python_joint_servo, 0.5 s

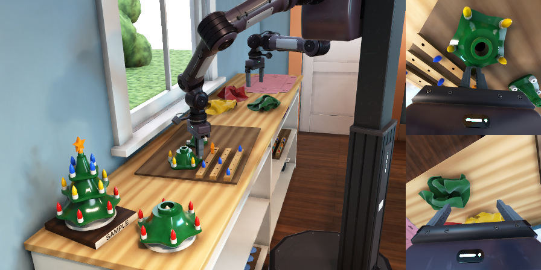R joints 29 6 14 63 -35 -93 19, 583 -310 165, 0 0 -100, 0 100 0, 110. L joints 49 57 -91 81 -50 -15 -8, 404 352 49, 0 0 -100, 90 -44 0, 12. Torso joints 890. Base. Camera -494 1368 626, 61 -71 -35, -77 -64 -4
right.servo_j([0.508, 0.106, 0.243, 1.097, -0.604, -1.621, 0.340])
right.gripper.move(0.110)
left.servo_j([0.858, 0.995, -1.591, 1.406, -0.881, -0.262, -0.133])
left.gripper.move(0.012)
torso.move(0.890)
base.move(0.000, 0.000, 0.000)

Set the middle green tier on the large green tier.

right.servo_j([0.506, 0.105, 0.244, 1.099, -0.604, -1.621, 0.340])
left.servo_j([0.859, 0.997, -1.589, 1.409, -0.881, -0.264, -0.132])
left.gripper.move(0.024)
base.move(0.000, 0.000, 0.001)
